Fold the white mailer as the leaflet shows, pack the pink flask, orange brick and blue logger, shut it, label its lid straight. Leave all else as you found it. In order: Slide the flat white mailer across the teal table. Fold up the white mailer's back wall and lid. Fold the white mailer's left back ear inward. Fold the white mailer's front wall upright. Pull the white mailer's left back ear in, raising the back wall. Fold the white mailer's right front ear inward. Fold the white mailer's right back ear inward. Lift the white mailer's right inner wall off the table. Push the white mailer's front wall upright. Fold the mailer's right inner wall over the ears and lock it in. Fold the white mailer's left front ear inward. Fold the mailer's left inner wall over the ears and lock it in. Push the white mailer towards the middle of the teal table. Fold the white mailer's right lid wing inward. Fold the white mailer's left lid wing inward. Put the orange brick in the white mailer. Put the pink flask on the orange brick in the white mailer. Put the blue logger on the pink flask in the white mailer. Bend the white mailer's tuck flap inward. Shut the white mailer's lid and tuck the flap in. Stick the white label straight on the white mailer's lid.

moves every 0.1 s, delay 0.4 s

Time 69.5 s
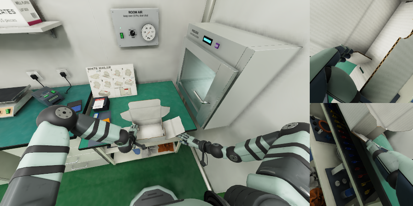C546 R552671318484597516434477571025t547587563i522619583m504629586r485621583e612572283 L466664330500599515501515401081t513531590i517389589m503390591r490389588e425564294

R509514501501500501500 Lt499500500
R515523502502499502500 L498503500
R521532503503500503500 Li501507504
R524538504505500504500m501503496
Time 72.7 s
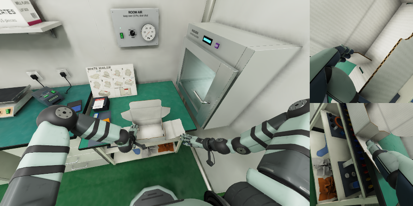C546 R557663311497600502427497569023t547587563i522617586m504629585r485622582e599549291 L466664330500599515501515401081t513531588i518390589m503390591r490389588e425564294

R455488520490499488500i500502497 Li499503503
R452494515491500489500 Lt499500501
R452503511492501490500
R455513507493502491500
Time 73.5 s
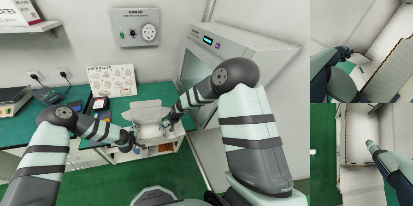C546 R522649331537588471431547555024t547587563i522618585m504629585r485622582e544533303 L467664330500599515501515401081t513531589i518390590m503390591r490389588e426564294

R498515500i500499500 L499500500t501500500
R500510500i500502497 L499498501498499500500t501500500
R500505500 L499496502497499500500
L499494502496498500500
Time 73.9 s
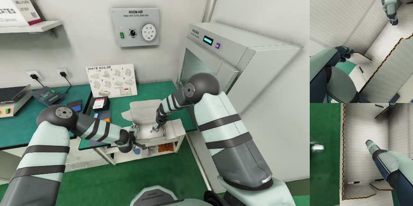C546 R511659332542583464436555553024t547587563i522618585m504629585r485622582e531545306 L467664330500599515501515401081t512531589i518390590m503390591r490389588e426564294

L499493503496498500500i500502501e497498499
Ri501503496m501499501 L498493505496498500500t499500500
L496494506496498500500
Rm501498502 L497495505497498500500i501500500
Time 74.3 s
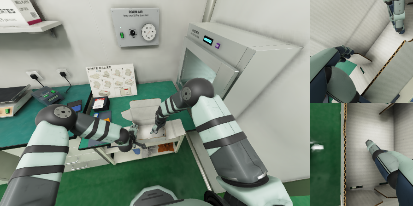C546 R510664332542584465436555554024t547587563i522617585m503629585r485622582e532549308 L467663330500599513501513401081t513531589i517391591m503390591r490389588e426563294

L497498503
Ri500499500m502498503 L498500502498499500500i501500500
Ri500502497 L499502500
L499505500i499501500
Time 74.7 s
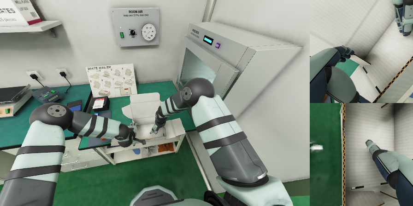C546 R510664332542584465436554554024t547587563i522618584m503630584r485622582e532549308 L466660332500600508505508400081t513531589i517392591m503390591r490389588e425560293

L499507499
Rm502499502 L499508499
L499509499
Li498503503
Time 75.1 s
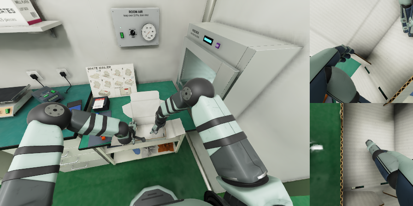C546 R510664332542584465436554554024t547587563i522617586m503630585r485622582e532549308 L465659333500600506506506400081t513531589i519390590m503390591r490389588e424560293

Rm503497503
Rm503497503 Lt501500501i498505504
Rm503497503
Ri500499500m503498502 Li497506505
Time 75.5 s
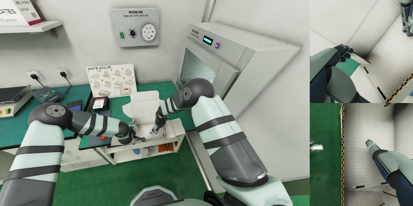C546 R510664333542584465436554554025t547587563i522618585m503630584r485622582e532549309 L465660333500600506506506400081t512531588i519388588m503390591r490389588e424560293

Ri500502497m503499501 L498508499i497506505
R501500498m503499500 Lt500499500
R502498498499499500500m503499500 L498507499i497507505
R504495498501499501500m503499500 L498506498
R507489499504499505500m502500498 Lt502499501i497507504
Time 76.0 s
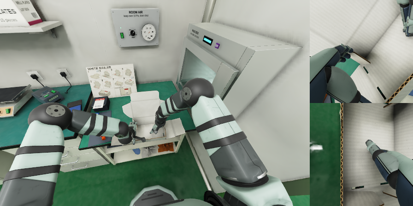C546 R510664333542584465436554554023t547587563i522618585m503628587r485622582e532549309 L465660334500600506506505400081t512532589i519388588m503390591r490389588e424560293

R509483499507499509500m499502497
R511482499509499512500m498503496
R512484500511498514500
R513489503511498514500m498503496
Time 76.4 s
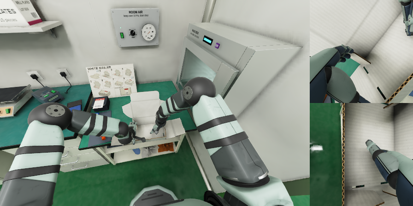C546 R511663332541585466435553554022t547587563i522618585m506626590r485622582e533548308 L465659333500600506506506400081t512531588i518389589m503390591r490389588e424560293

R512493506511498515500
R512496508511497516500 L499505499i498503502
R510499508510497516500 Li498502502
R507503509508497516500 Li498501501m502499500
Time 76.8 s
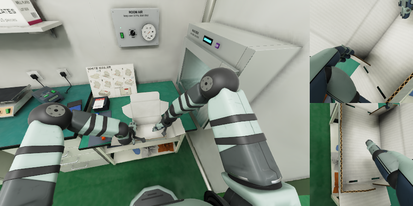C546 R515656332526594479426534558022t547587563i522618585m505626590r485622582e545540307 L465660333500600506506506400081t513531589i517392591m503390591r490389588e424560293

R504507511506497517500 Lt499499501m503499500
R501510514504497518500 Li498500500
R499512515502496519500i500499500
R499514515502496519500i500502497 Li498500500m504500500
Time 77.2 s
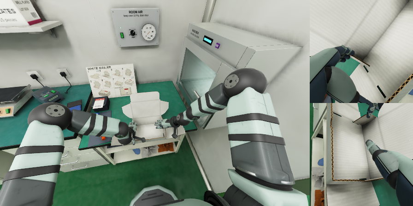C546 R519655336504600495419506559022t547587563i522618585m503626589r485622582e562542307 L465660333500600505506505400081t514531589i517393591m502390591r490389588e424560293

R499514514502496519500 Li498500500m504500500
R498514515502496519500 Lt501500500
R498514515502496519500 Li498500499
R499511510502497514500
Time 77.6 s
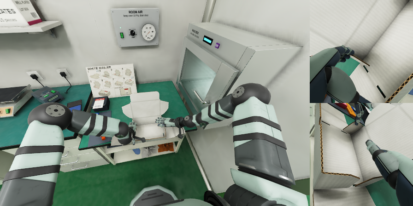C546 R518658342477597501418481555022t547587563i522618585m503626589r485622582e576557309 L465660333500600505506505400081t513531589i517391591m502389591r490389588e424560293

R500505504501499507500 Lm504501500
Li498501500
Lm505501501
hold
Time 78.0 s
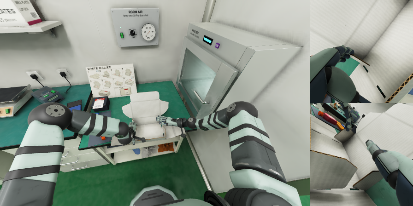C546 R517664348451587501424457549022t547587563i522618585m503626589r485622582e581578309 L465660333500600505506505400081t514531589i518390590m502389590r490389588e424560293

hold
R500501499 Lt501499500m504501501
R500502499 L500504499i498500501
R501504499 L500503500500500500500m504502501
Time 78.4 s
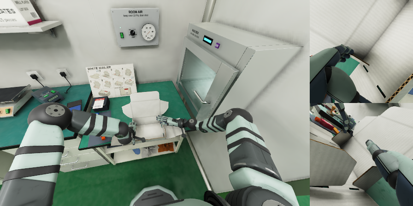C546 R517666349446584501426452548022t547587563i522618585m503626589r485622582e581583308 L465660333500600505506505400081t514531589i518390589m503389590r490389588e424560293

R502505498 L500502500t502499501
R502506497i500499500 L500501500499500500500
R501506497i501502497 L500500500t503499501i497502501
R500505496r500498502 L500500501500499500500t502499501
R500505494r500497503 L499499501m503500500
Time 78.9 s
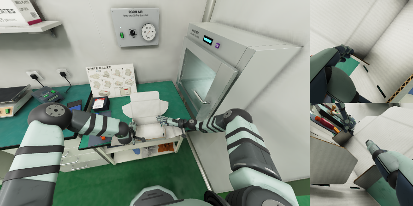C546 R517666349446584501426452548022t547587563i522618585m503626589r485622582e581584308 L465660333500600504506504400081t514532588i518389589m503389591r490389588e424560293

R500505493r500498502 L498500502499499500500m503499499
R500505492m500503497r500498502 L497500503i496501500
R499505491 L497500504m502497499
R499505491m501502496r501497503 L497500504500500500500i496500499m502496498
